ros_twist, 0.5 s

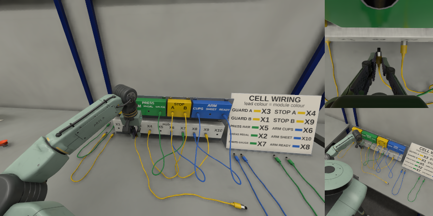R 673 201 94, 22 0 -98, 2 -100 0, 14. Base. Camera 247 11 481, 88 10 -46, 12 -99 0

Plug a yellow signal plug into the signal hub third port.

twist: {linear: {x: 0.018, y: 0.002, z: -0.003}, angular: {x: 0.00, y: 0.00, z: 0.00}}
gripper: {position: 0.000}
cmd_vel: {linear: {x: 0.000, y: 0.000}, angular: {z: 0.000}}
